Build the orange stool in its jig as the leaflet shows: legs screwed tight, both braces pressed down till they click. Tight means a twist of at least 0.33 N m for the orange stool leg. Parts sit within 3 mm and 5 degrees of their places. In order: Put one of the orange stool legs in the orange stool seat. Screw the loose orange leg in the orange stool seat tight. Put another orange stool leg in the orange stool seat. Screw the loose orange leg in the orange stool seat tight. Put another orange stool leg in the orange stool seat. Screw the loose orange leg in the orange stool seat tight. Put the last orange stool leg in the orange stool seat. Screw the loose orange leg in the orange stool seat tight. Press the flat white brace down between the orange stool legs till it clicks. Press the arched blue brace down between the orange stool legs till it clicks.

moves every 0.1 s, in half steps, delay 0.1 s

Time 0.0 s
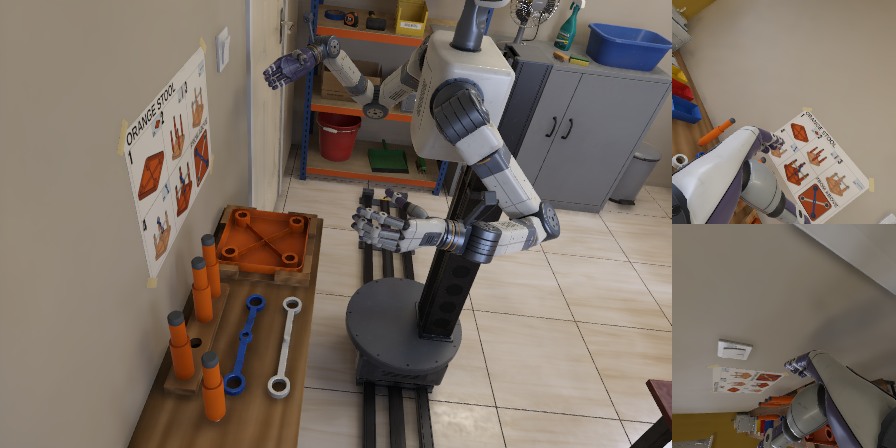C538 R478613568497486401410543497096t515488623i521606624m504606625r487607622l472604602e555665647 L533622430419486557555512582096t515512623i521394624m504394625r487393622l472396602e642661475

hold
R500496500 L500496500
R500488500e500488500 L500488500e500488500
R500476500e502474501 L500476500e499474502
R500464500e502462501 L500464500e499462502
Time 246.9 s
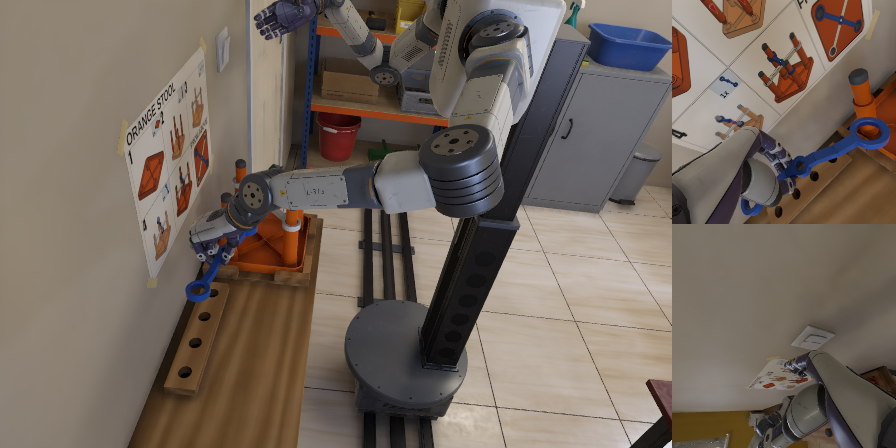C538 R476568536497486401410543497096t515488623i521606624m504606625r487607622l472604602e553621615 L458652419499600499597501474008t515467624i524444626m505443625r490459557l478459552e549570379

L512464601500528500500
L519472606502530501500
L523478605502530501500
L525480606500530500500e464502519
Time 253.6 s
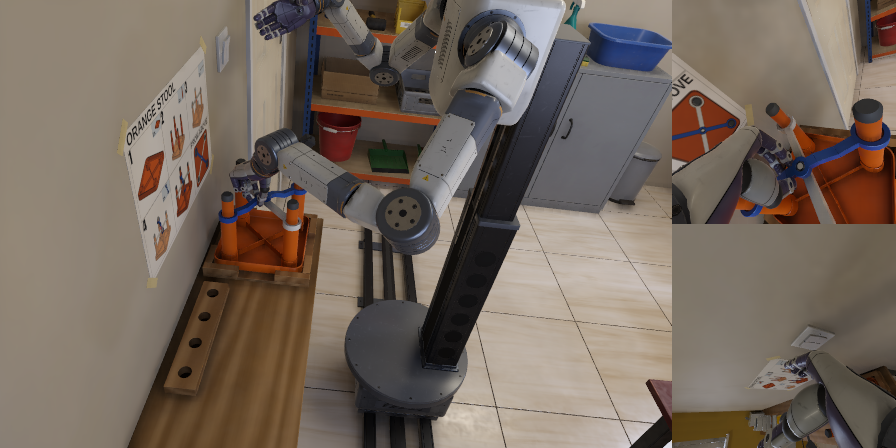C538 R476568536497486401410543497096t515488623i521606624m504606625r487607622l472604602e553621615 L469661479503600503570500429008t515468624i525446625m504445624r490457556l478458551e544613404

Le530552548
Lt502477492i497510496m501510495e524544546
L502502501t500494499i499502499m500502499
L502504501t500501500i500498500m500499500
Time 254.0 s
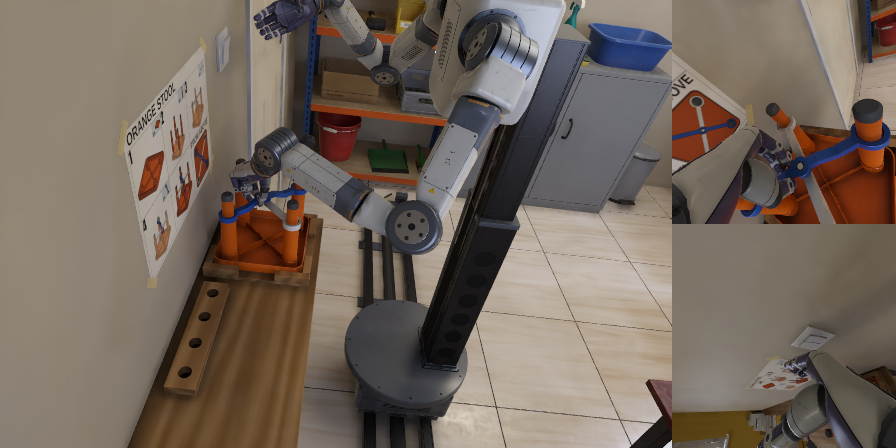C538 R476568536497486401410543497096t515488623i521606624m504606625r487607622l472604602e553621615 L469661479503600503570500429008t515468624i525445625m504444624r490457556l478458551e550623414

L500502500t500503500i500496500m499496500
L500494500500498500500t501505499i501491500m499493500r500500501l500500501
L500476500t501517499i500483500m500480500r500502504l500501504
L500454500t501526499i501471500m501475501r500501503l500501503
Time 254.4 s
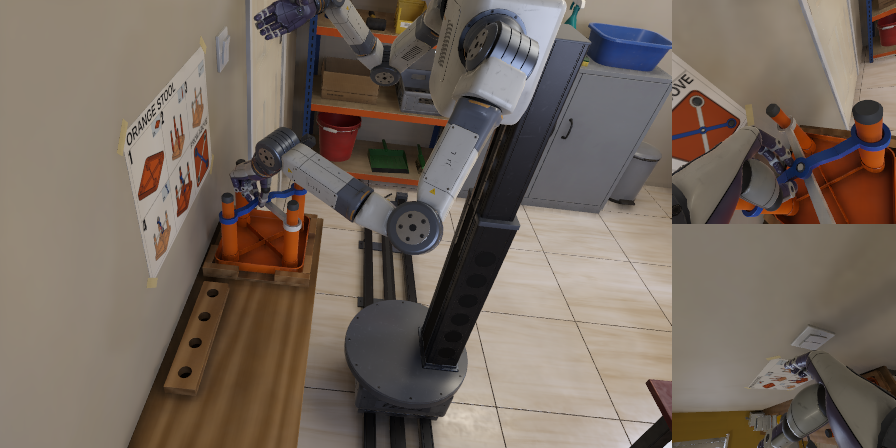C538 R476568536497486401410543497096t515488623i521606624m504606625r487607622l472604602e553621615 L469661479503600503570500429016t515472625i525441625m504440625r490457556l478458551e550624415

L500432500t500532500i500465501m502464501r500502506l501502505
L501418498t500524500i499468499m502470501r500500504l501500503
L503406491504496501500t500516498m502479499r500500504l500500503
L509414480507490504500i498493498r500500502l500500502e501486479
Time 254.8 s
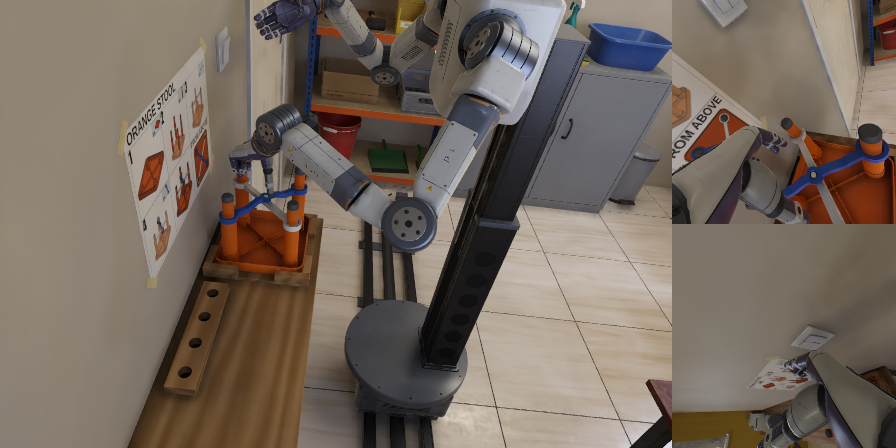C538 R476568536497486401410543497096t515488623i521606624m504606625r487607622l472604602e553621615 L469648479502600503571501429089t515506625i526401626m505402626r490459562l478460556e547621413

L518444460514484509500r500500502e541496467
L526476443519478513500
L527492433522474516500r500500502l501500501
L527494433524474517500r500501501
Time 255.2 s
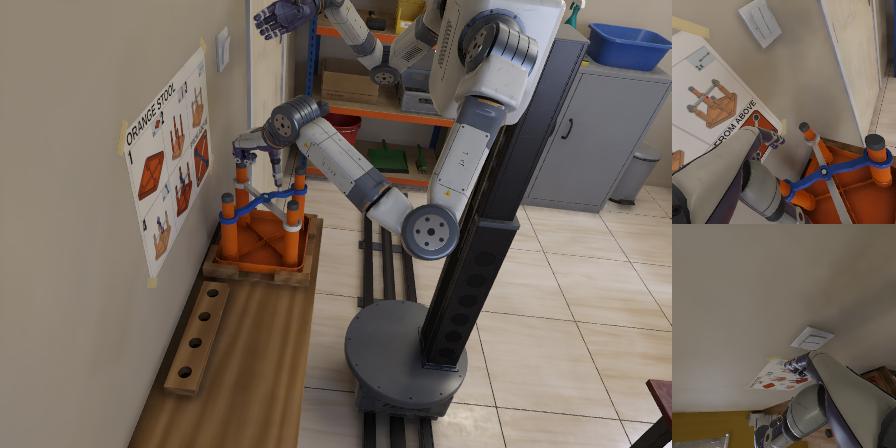C538 R476568536497486401410543497096t515488623i521606624m504606625r487607622l472604602e553621615 L471636472496599512577511438096t515512623i524395624m506393625r490459565l478460558e554620406

L526494437524474517500r500501501
L525496439522474516500l500501501
L527496439522474516500
L527496439522474516500e603504508
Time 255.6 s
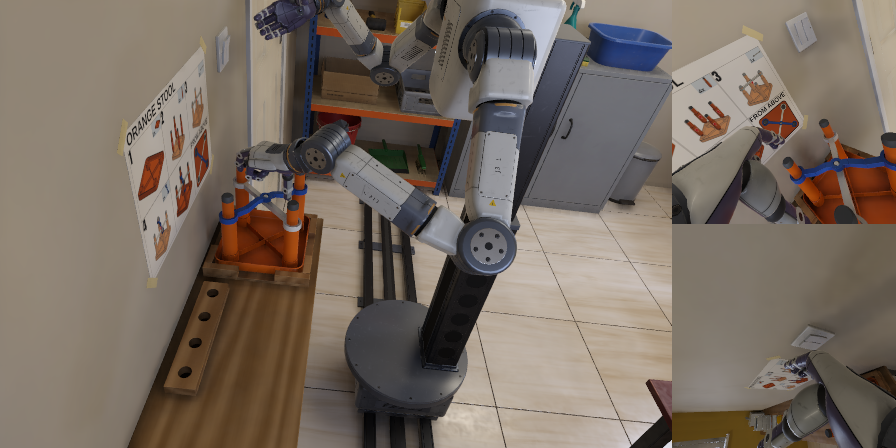C538 R476568536497486401410543497096t515488623i521606624m504606625r487607622l472604602e553621615 L477634458478594528586532459096t515512623i524395624m506393625r490460566l479461559e576619399

L528496438522474516500e599506519
L526496437522474516500
L526496437522474516500
L525498439522474516500
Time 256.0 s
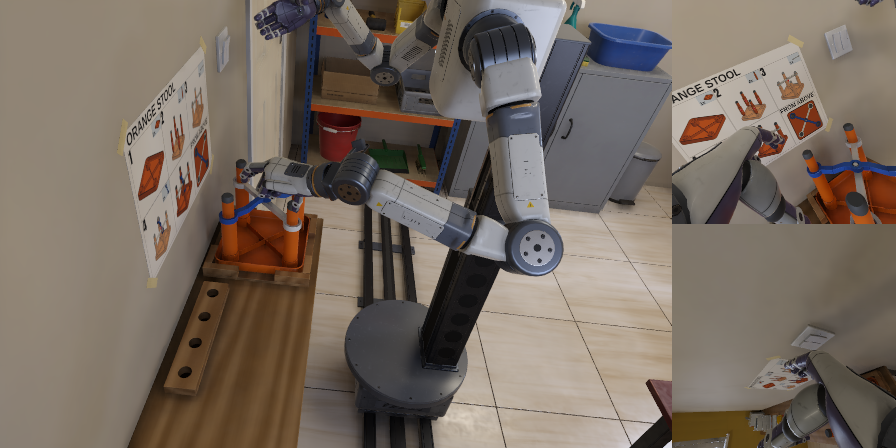C538 R476568536497486401410543497096t515488623i521606624m504606625r487607622l472604602e553621615 L481633447464586536587545479096t515512623i524395624m506393625r490460566l478461560e597620402

L527498439522474516500
L526496443520474515500
L521496450518478515500
L517498457515482511500
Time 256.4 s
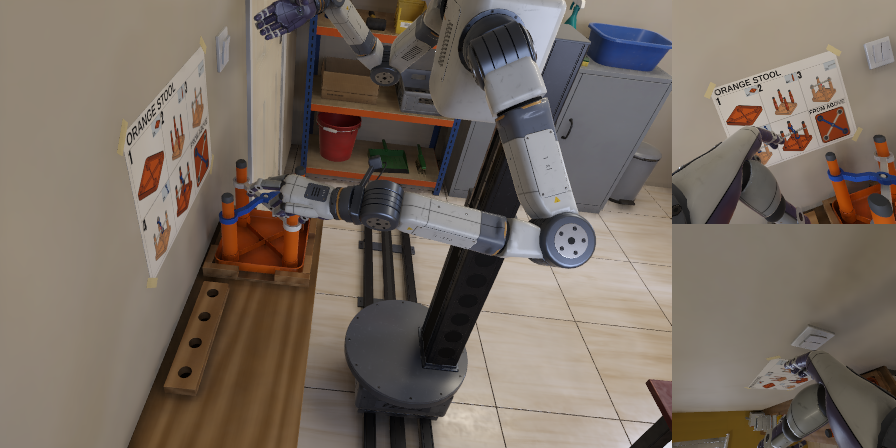C538 R476568536497486401410543497096t515488623i521606624m504606625r487607622l472604602e553621615 L486631434447575540583556503096t515512623i524395624m506393625r490460566l478461560e612618406

L513500468510486508500
L508500477509490505500
L504500489505494504500
L501500496
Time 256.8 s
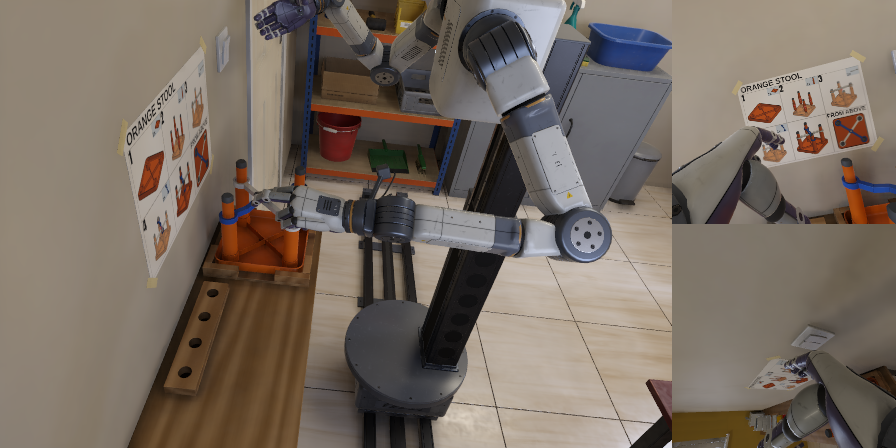C538 R476568536497486401410543497096t515488623i521606624m504606625r487607622l472604602e553621615 L489631427438567541577561517096t515512623i524395624m506393625r490460566l478461560e618615408

hold
L500500500
hold
hold
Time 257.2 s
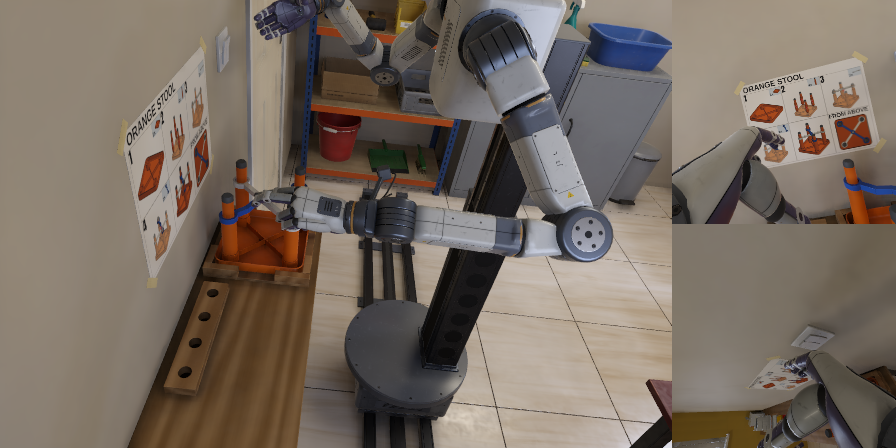C538 R476568536497486401410543497096t515488623i521606624m504606625r487607622l472604602e553621615 L489631427437567540577561518096t515512623i524395624m506393625r490460566l478461560e619615408

hold
hold
hold
hold
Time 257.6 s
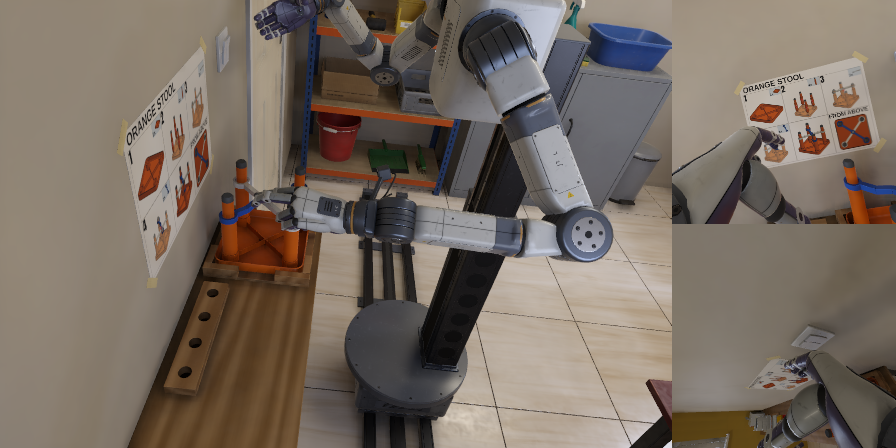C538 R476568536497486401410543497096t515488623i521606624m504606625r487607622l472604602e553621615 L489631427437567540577561518096t515512623i524395624m506393625r490460566l478461560e619615408

hold
hold
hold
hold
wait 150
done
